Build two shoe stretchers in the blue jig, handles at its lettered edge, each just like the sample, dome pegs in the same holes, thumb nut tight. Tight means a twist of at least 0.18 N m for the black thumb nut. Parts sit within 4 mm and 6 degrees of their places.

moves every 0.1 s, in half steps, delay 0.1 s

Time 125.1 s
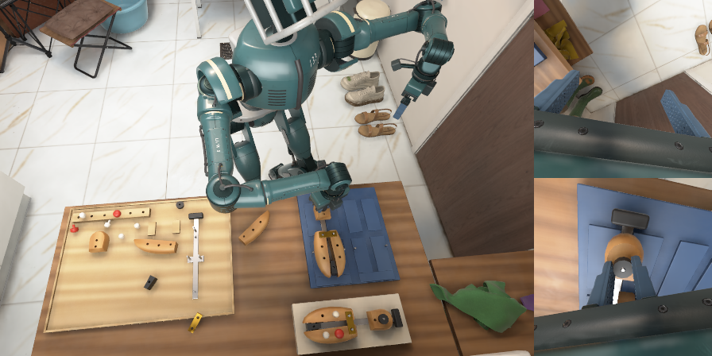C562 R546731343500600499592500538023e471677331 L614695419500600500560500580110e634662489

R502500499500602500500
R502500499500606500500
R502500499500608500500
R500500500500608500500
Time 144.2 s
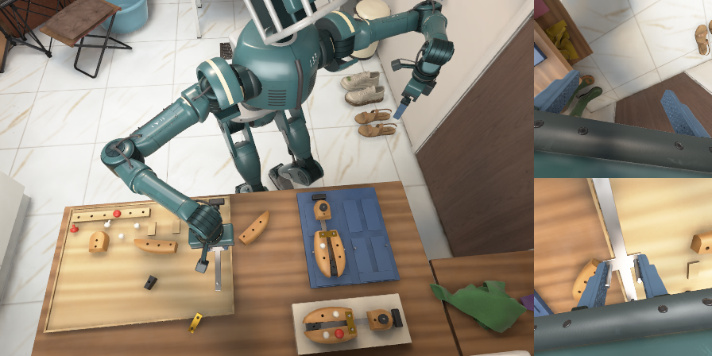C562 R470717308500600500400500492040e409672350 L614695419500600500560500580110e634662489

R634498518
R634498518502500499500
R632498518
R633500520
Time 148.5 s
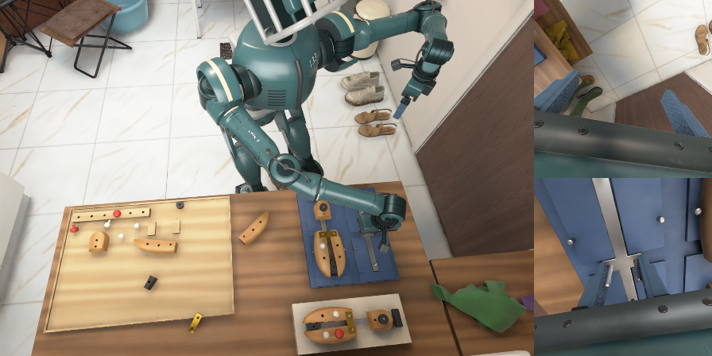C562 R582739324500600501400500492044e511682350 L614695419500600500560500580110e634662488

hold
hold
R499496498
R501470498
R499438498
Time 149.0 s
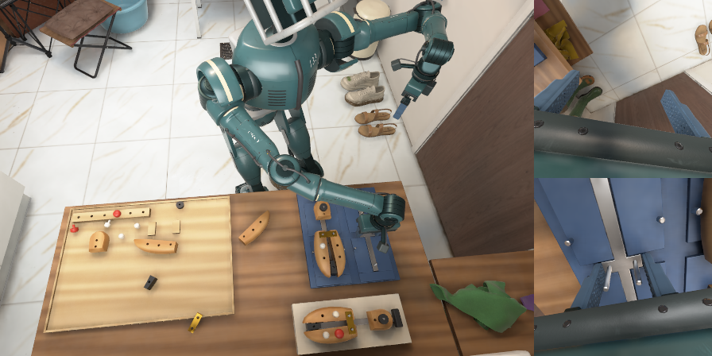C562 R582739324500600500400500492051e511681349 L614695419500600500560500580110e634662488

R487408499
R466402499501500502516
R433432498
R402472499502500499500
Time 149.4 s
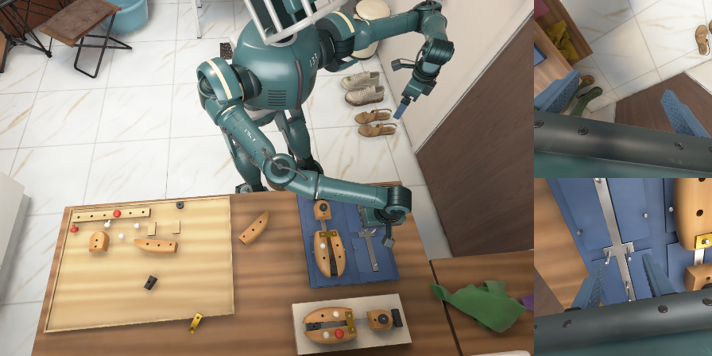C562 R577721324499600500400499491057e502674342 L614695419500600500560500580110e634662488

R379498497
R371502499
R369502500
R370502498
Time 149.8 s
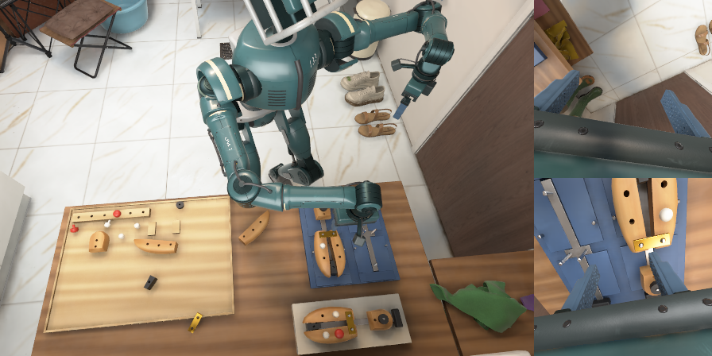C562 R553720324500600500400500492067e475678332 L614695419500600500560500580110e634662489

R370502498
R371502499
R368500498
R368502498
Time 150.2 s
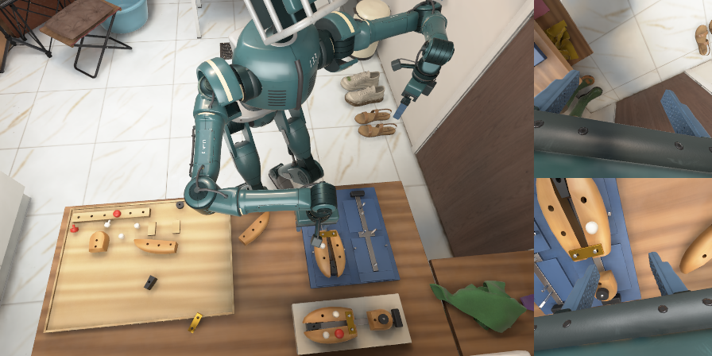C562 R526720323500600500400500492067e449679331 L614695419500600500560500580110e634662489

R370502498
R371502499
R370500498
R370500498
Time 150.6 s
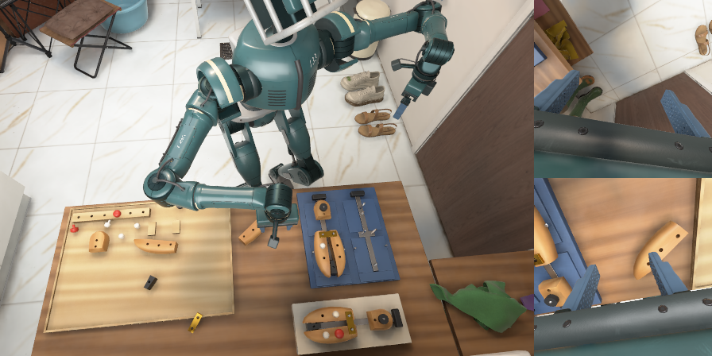C562 R499720322500600500400500492067e423677340 L614695419500600500560500580110e634662489

R370500498
R372500497
R370500498
R370500498
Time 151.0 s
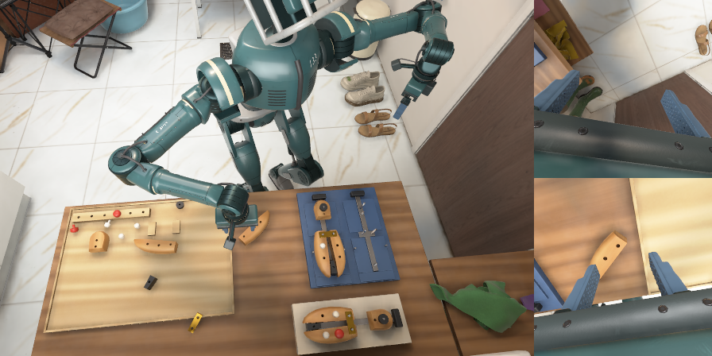C562 R472720322500600500400500491067e402671357 L614695419500600500560500580110e634662489

R372500497
R372500497
R372500497
R370498498
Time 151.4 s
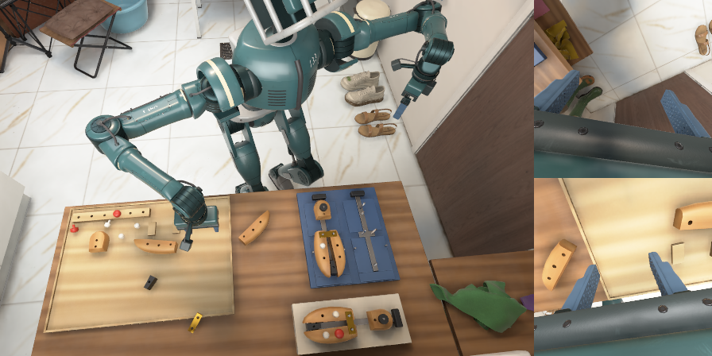C562 R445720321500600501400500491067e390663375 L614695419500600500560500580110e634662489

R370498498e475478572
R370500498
R372500497498500501500
R373500499
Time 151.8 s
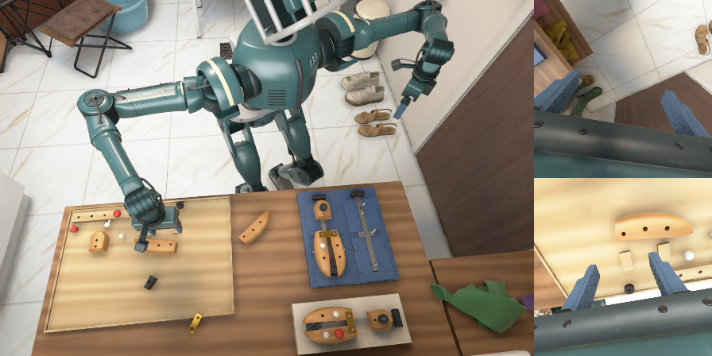C562 R418720320500600501400500492067e386658389 L614694419500600500560500580110e634662489

R372498497
R372500497e496498524
R370500498e498504513
R373500499e499504498
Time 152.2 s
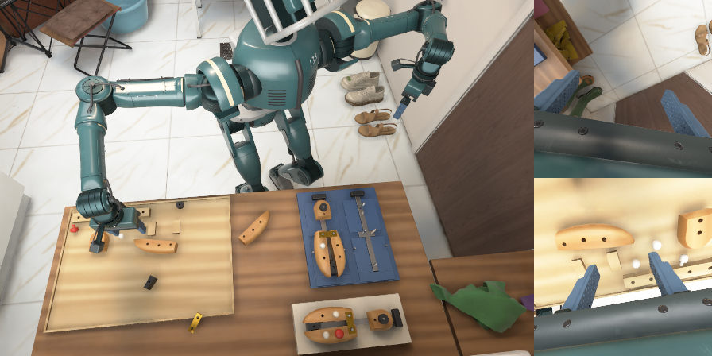C562 R392720320501600500400501492067e385657394 L614695419500600500560500580110e634662489

R379514497e501506489
R389536498e502514479
R424554497
R464560498
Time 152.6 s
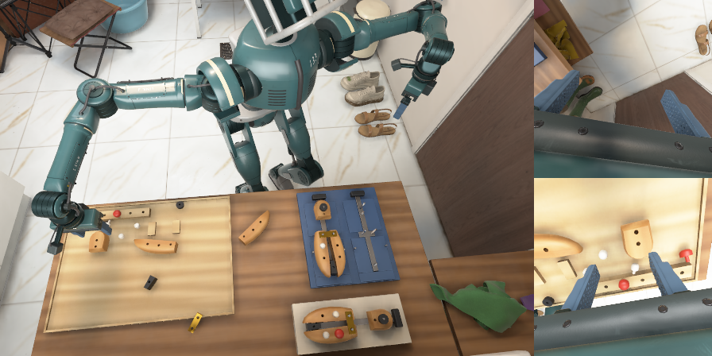C562 R367725319501600500400501492067e386659391 L614695419500600500560500580110e634662489

R491544498
hold
hold
hold
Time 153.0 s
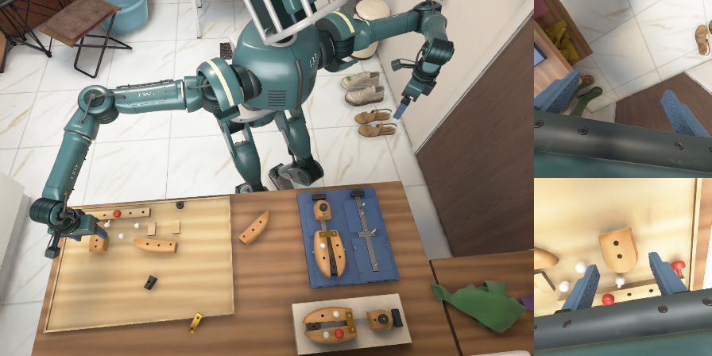C562 R365732319500600500400500492067e386660389 L614694419500600500560500580110e634662488

R504522499
R506542498
R506552500
R502544501
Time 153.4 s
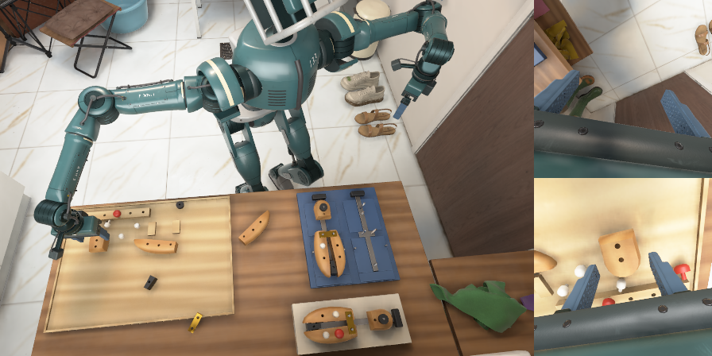C562 R366738319500600500400500491067e386661388 L614695419500600500560500580110e634662488

R500528500
R500512500
R500504500
hold
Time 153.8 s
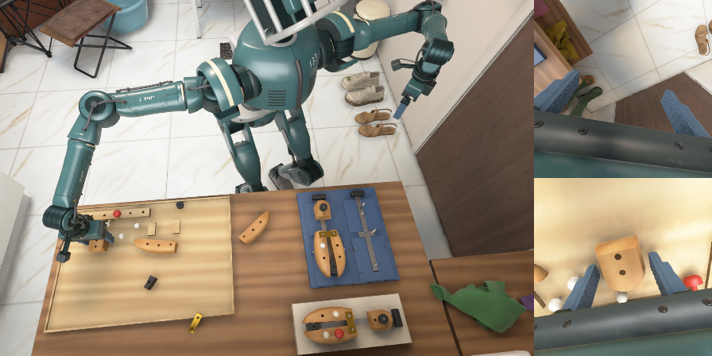C562 R366743319500600500400500491067e386662387 L614695419500600500560500580110e634662488

hold
R500500500500500500460
R500500500500500500460
R500500500500500500460
R500500500500500500460
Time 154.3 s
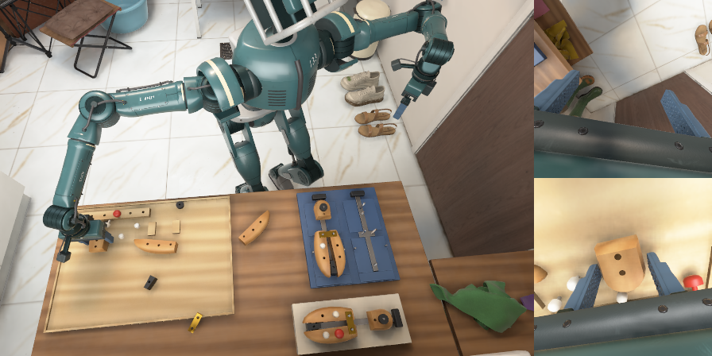C562 R366743319500600500400500492054e386662386 L614695419500600500560500580110e634662488

R500500500500500500490
R500500500500500500490
R500494500500500500490
R500468500
R500440500
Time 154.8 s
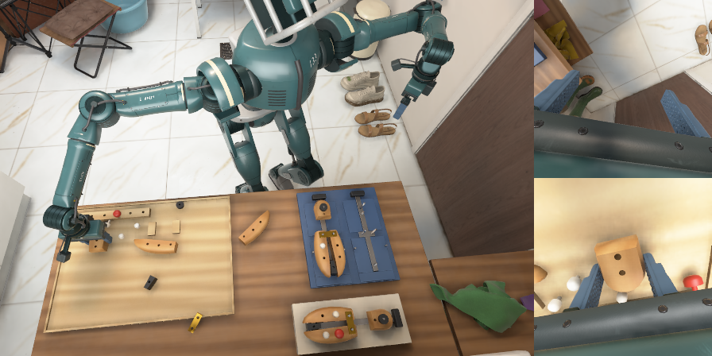C562 R366742319500600500400500491053e386661387 L614695419500600500560500580110e634662488

R500428500e497490518
R502434499e496498516
R502460499e498498507
Re500496500
